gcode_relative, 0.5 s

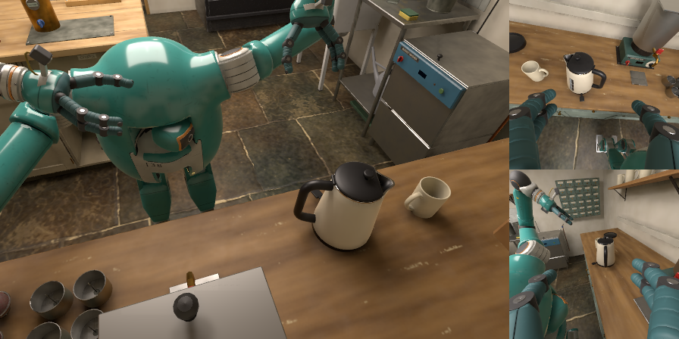R 281 -57 1263, 19 93 -30, 98 -21 -3, 109, tips 0 -64 146, 12 62 147, -12 62 147. L 239 365 1255, 67 -7 -74, 2 -99 11, 110, tips 0 64 146, 12 -63 147, -12 -63 147. Camera 811 27 1622, -63 22 -75, 31 95 3

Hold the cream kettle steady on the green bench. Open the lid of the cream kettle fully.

T1 G91 G1 X24.1 Y70.7 Z-13.5 A-2.6 B0.1 C2.3 S78.0
T1 M100 (thumb) 0.0 10.7 -0.1
T1 M100 (index) 0.0 -18.2 -0.2
T1 M100 (middle) 0.0 -18.2 -0.2
T2 G91 G1 X28.0 Y22.2 Z-11.7 A-14.2 B3.6 C12.2 S79.0
T2 M100 (thumb) 0.0 -10.2 0.2
T2 M100 (index) 0.0 18.3 0.0
T2 M100 (middle) 0.0 18.3 0.0
